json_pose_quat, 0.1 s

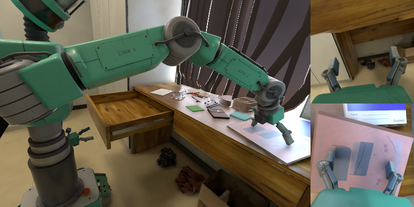R 753 -497 784, 47 -12 -88, -26 -97 0, 116. L 197 264 541, 99 0 14, 0 -100 0, 116. Base. Camera 91 -658 1071, 52 78 -34, 84 -54 4
{"right": {"position": [0.753, -0.497, 0.784], "rotation": [0.032, 0.960, -0.126, 0.248], "gripper": 0.116}, "left": {"position": [0.197, 0.264, 0.541], "rotation": [0.001, 0.654, -0.002, 0.756], "gripper": 0.116}, "base": [0.000, 0.000, 0.000]}

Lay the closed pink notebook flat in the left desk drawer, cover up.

{"right": {"position": [0.733, -0.492, 0.771], "rotation": [0.031, 0.962, -0.126, 0.240]}, "left": {"position": [0.198, 0.264, 0.541]}}
